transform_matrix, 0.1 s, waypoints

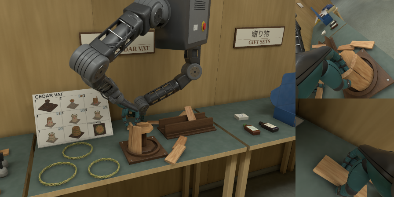R 296 -65 15, 1 -1 -100, 58 -81 2, 48, tips 14 9 124, 24 72 125, 6 71 125, -10 41 58. L 174 197 168, 5 1 -100, 66 75 4, 20, tips 15 -29 124, 23 -65 125, 7 -64 125, -10 -40 66. Base. Camera -464 1096 692, 48 -81 -33, -86 -51 -1
right matrix: 0.811 0.585 0.012 0.296 0.585 -0.811 -0.014 -0.065 0.001 0.019 -1.000 0.015; gripper: 0.048; thumb: 0.014 0.009 0.124; index: 0.024 0.072 0.125; middle: 0.006 0.071 0.125; ring: -0.010 0.041 0.058
left matrix: -0.750 0.659 0.051 0.174 0.661 0.751 0.012 0.197 -0.031 0.043 -0.999 0.168; gripper: 0.020; thumb: 0.015 -0.029 0.124; index: 0.023 -0.065 0.125; middle: 0.007 -0.064 0.125; ring: -0.010 -0.040 0.066
base: 0.000 0.000 0.000

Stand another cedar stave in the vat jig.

right matrix: 0.813 0.583 0.019 0.295 0.583 -0.812 -0.012 -0.067 0.008 0.021 -1.000 0.013; gripper: 0.033; thumb: 0.016 0.023 0.124; index: 0.023 0.067 0.124; middle: 0.006 0.064 0.124; ring: -0.010 0.042 0.056
left matrix: -0.750 0.659 0.051 0.174 0.661 0.751 0.012 0.197 -0.031 0.043 -0.999 0.169; thumb: 0.015 -0.029 0.125
